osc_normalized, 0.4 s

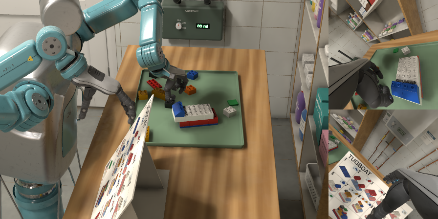R 369 -392 320, 0 0 -100, 100 0 0, 96, tips 15 -12 123, 21 106 124, 4 106 125. L 499 96 79, 4 -1 -100, -52 -86 -1, 15, tips 18 -26 107, 17 -68 108, 6 -44 74. Base. Camera 620 -1457 1036, -9 84 -54, 100 10 -1

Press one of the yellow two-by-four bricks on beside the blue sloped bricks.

[0.000, 0.000, 0.000, 0.000, 0.000, 0.000, -1.00, 0.000, 0.000, 0.000, 0.000, 0.000, 0.000, 0.000, 0.000, 0.000, -0.254, 0.472, -0.080, 0.008, 0.032, -0.046, 0.69, 0.000, 0.000, 0.000, 0.000, 0.000, 0.000, 0.000, 0.000, 0.000, 0.000, 0.000, 0.000]
